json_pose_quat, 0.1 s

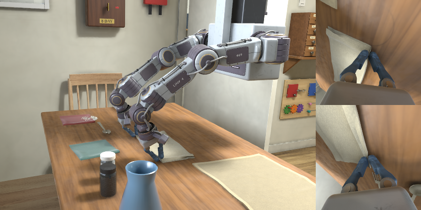R 420 -129 18, -41 0 -91, 91 0 -41, 1. L 420 126 18, -41 0 -91, 91 0 -41, 2. Base. Camera 832 1038 463, -39 -89 -25, -92 40 3
{"right": {"position": [0.420, -0.129, 0.018], "rotation": [0.148, -0.691, -0.692, 0.148], "gripper": 0.001}, "left": {"position": [0.420, 0.126, 0.018], "rotation": [0.146, -0.693, -0.691, 0.147], "gripper": 0.002}, "base": [0.000, 0.000, 0.000]}

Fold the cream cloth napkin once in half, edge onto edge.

{"right": {"gripper": 0.000}, "left": {"rotation": [0.145, -0.693, -0.691, 0.147], "gripper": 0.004}}
